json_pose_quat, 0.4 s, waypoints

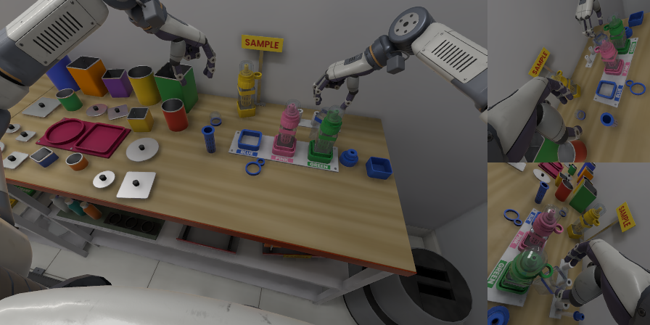R 688 -106 147, 0 0 -100, 19 98 0, 53, tips 15 12 124, 24 81 125, 6 81 126, -10 41 66, -22 39 60. L 580 244 243, 1 0 -100, -77 64 0, 52, tips 15 -13 124, 24 -80 125, 7 -80 125, -10 -40 66, -21 -39 59. Base. Camera 123 17 531, 60 14 -78, 23 -97 0
{"right": {"position": [0.688, -0.106, 0.147], "rotation": [0.001, -0.095, -0.995, -0.001], "gripper": 0.053, "thumb": [0.015, 0.012, 0.124], "index": [0.024, 0.081, 0.125], "middle": [0.006, 0.081, 0.126], "ring": [-0.010, 0.041, 0.066], "little": [-0.022, 0.039, 0.060]}, "left": {"position": [0.580, 0.244, 0.243], "rotation": [0.003, -0.422, 0.907, 0.000], "gripper": 0.052, "thumb": [0.015, -0.013, 0.124], "index": [0.024, -0.080, 0.125], "middle": [0.007, -0.080, 0.125], "ring": [-0.010, -0.040, 0.066], "little": [-0.021, -0.039, 0.059]}, "base": [0.000, 0.000, 0.000]}

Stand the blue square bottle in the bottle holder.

{"right": {"position": [0.690, -0.104, 0.127], "rotation": [0.001, -0.091, -0.996, -0.001], "gripper": 0.043, "thumb": [0.015, 0.017, 0.124], "index": [0.024, 0.076, 0.125], "middle": [0.006, 0.076, 0.126], "ring": [-0.010, 0.041, 0.067], "little": [-0.021, 0.039, 0.060]}, "left": {"index": [0.024, -0.081, 0.125], "little": [-0.022, -0.039, 0.059]}}
